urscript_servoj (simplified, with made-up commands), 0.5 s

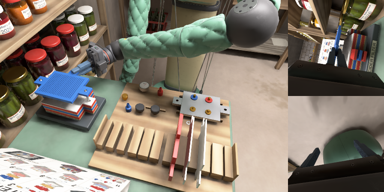R joints 23 -4 126 29 105 48 8, 267 -297 198, -36 34 -87, -87 -46 18, 110. L joints 76 3 -120 99 -25 -83 -154, 707 -283 973, 92 -40 0, 0 1 -100, 8. Torso joints 815. Base. Camera 1115 158 1441, -62 -25 -74, -37 93 -1
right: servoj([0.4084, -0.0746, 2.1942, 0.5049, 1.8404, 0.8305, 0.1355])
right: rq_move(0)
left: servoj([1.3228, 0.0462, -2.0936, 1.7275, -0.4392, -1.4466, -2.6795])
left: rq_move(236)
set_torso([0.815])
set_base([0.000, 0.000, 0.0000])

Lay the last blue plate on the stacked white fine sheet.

left: servoj([1.2886, 0.0507, -2.0865, 1.7036, -0.4068, -1.4001, -2.6497])
left: rq_move(213)
